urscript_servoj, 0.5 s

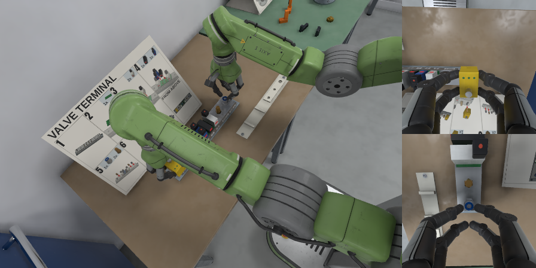R joints -17 18 29 68 119 150 134, 555 -50 75, 1 2 -100, 100 2 1, 18, tips 18 -17 146, 18 17 146, -18 8 146, -18 -8 146. L joints 9 -11 81 42 118 150 21, 512 264 133, 0 0 -100, -1 100 0, 27, tips 19 21 145, 18 -22 145, -18 -22 146, -18 22 146. Torso joints 748. Base. Camera 228 330 699, 42 -28 -86, -77 -61 -18
servoj([-0.2959, 0.3125, 0.4986, 1.1867, 2.0740, 2.6215, 2.3393]) # right
rq_move(219) # right
set_thumb([0.018, -0.017, 0.146]) # right
set_index([0.018, 0.017, 0.146]) # right
set_middle([-0.018, 0.008, 0.146]) # right
set_ring([-0.018, -0.008, 0.146]) # right
servoj([0.1521, -0.1835, 1.4213, 0.7407, 2.0681, 2.6119, 0.3583]) # left
rq_move(200) # left
set_thumb([0.019, 0.021, 0.145]) # left
set_index([0.018, -0.022, 0.145]) # left
set_middle([-0.018, -0.022, 0.146]) # left
set_ring([-0.018, 0.022, 0.146]) # left
set_torso([0.748])
set_base([0.000, 0.000, 0.0000])

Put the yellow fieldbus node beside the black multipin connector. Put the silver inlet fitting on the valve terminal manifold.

servoj([-0.3051, 0.2612, 0.7046, 1.0089, 2.0985, 2.5844, 1.4267]) # right
rq_move(205) # right
set_thumb([0.018, -0.020, 0.147]) # right
set_index([0.018, 0.020, 0.147]) # right
set_middle([-0.018, 0.020, 0.147]) # right
set_ring([-0.018, -0.019, 0.147]) # right
rq_move(230) # left
set_thumb([0.019, -0.004, 0.134]) # left
set_index([0.018, 0.014, 0.127]) # left
set_middle([-0.018, 0.014, 0.127]) # left
set_ring([-0.018, -0.013, 0.128]) # left
set_base([0.000, 0.000, 0.0001])
